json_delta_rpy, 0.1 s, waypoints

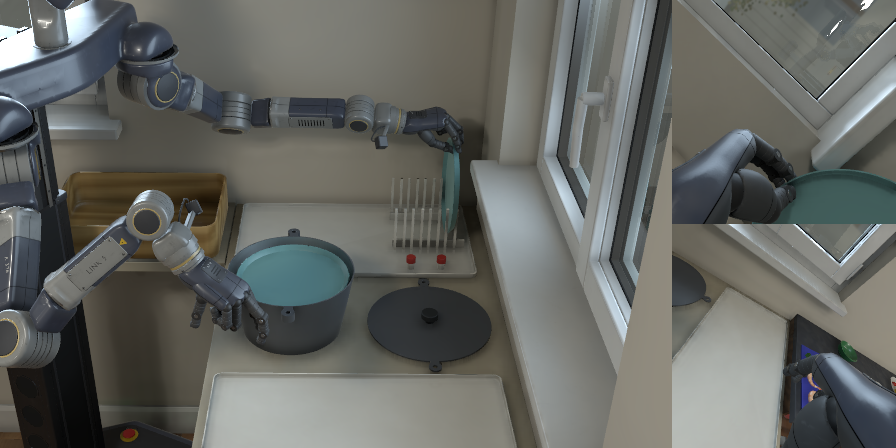R 504 -196 256, 0 0 -100, 98 17 0, 96, tips 15 -13 123, 24 106 124, 6 106 125, -10 40 66, -21 39 60. L 610 635 243, 56 37 -74, -72 -24 -66, 0, tips 15 -42 123, 24 -52 125, 6 -52 124, -10 -41 57, -22 -41 52. Base. Camera 1192 -1251 1206, -36 78 -51, 90 43 1

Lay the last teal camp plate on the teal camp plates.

{"right": {"position": {"x": 0.0, "y": -1.0, "z": 0.5}, "rotation": {"roll": 0.4, "pitch": 0.0, "yaw": -0.6}, "thumb": {"thumb_x": 0.0, "thumb_y": -0.1, "thumb_z": 0.0}, "index": {"index_x": -0.1, "index_y": 0.2, "index_z": 0.3}, "middle": {"middle_x": 0.0, "middle_y": 0.2, "middle_z": 0.0}, "ring": {"ring_x": -0.1, "ring_y": 0.1, "ring_z": -0.2}, "little": {"little_x": 0.3, "little_y": 0.0, "little_z": 0.0}}, "left": {"position": {"x": -0.4, "y": -1.0, "z": 62.0}, "rotation": {"roll": -0.1, "pitch": 0.1, "yaw": 0.1}, "thumb": {"thumb_x": 7.9, "thumb_y": -43.5, "thumb_z": -31.0}, "index": {"index_x": -6.3, "index_y": 24.4, "index_z": -13.6}, "middle": {"middle_x": -2.6, "middle_y": 21.8, "middle_z": -14.7}, "ring": {"ring_x": -0.4, "ring_y": -2.4, "ring_z": -1.4}, "little": {"little_x": 0.1, "little_y": -0.7, "little_z": -1.3}}, "base": {"forward": 0.0, "left": -0.3, "turn_left": 0.0}}
